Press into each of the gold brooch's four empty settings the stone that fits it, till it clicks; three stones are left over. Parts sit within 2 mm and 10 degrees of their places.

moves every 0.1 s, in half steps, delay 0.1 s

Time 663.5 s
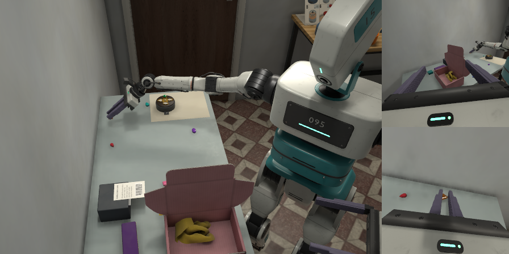C541 R404753558424564487483500599018e532708558 L581689373407512536535493593128e682732389

R579464530500524500500e584516524
R591474535500528500500
R595482536500532500500
R597492536500532500500
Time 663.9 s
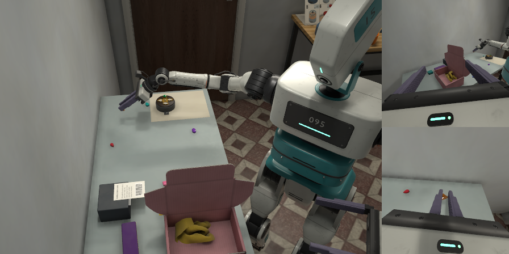C541 R422745565423564502502500600018e551713561 L582689373407512536535493593128e682732390

R597500536498532500500
R593506535498530500500
R585510533500528500500
R572516525500524498500
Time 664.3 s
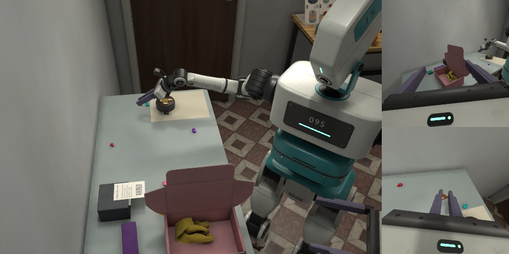C541 R440744571425563518523500597018e564717559 L582689373407512536535493593128e682732390

R554520520500518498500
R533520513500512500500
R518518506
hold
